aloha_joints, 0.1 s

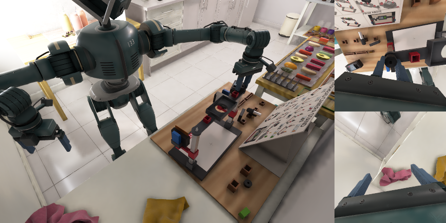R joints 117 82 -101 119 101 -102 67, 350 -371 1018, 1 0 -100, 50 87 0, 110. L joints 99 59 -81 81 92 -107 -166, 499 388 1051, 2 0 -100, -17 -99 0, 29. Torso joints 359. Base. Camera 854 -231 1544, -59 39 -71, 55 84 0
[1.733, 1.022, -1.408, 1.416, 1.606, -1.867, -2.903, 0.26, 2.047, 1.436, -1.762, 2.080, 1.758, -1.782, 1.177, 1.00, 0.359, 0.000, 0.000, 0.000]

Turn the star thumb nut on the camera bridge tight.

[1.732, 1.019, -1.407, 1.416, 1.606, -1.866, -2.897, 0.17, 2.046, 1.435, -1.763, 2.079, 1.758, -1.782, 1.176, 1.00, 0.359, 0.000, 0.000, 0.000]
